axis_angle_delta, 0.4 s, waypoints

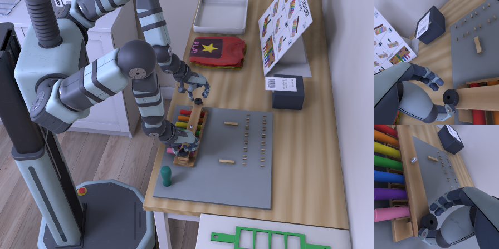R 412 -140 851, 0 0 -100, 93 36 0, 34, tips 13 16 104, 19 62 105, 5 63 105, -8 34 55. L 484 98 871, -1 0 -100, -93 -36 1, 35, tips 13 -16 105, 20 -63 106, 5 -64 106, -9 -34 55. Base. Camera 379 -1062 1908, 4 70 -71, 100 -9 -4

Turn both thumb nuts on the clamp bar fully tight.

right position: 0.0 0.0 0.0; gripper: 3.2; thumb: 0.0 0.2 0.0; index: 0.0 0.0 0.0; middle: 0.0 0.1 0.0; ring: 0.0 0.0 -0.1
left position: -0.1 0.0 -2.0; rotation: -0.08 -1.00 0.00 0.4; gripper: 3.2; thumb: 0.0 -0.1 0.0; index: 0.0 0.0 0.0; middle: 0.0 0.2 0.0; ring: 0.0 0.0 -0.1
base: 0.0 0.0 0.0
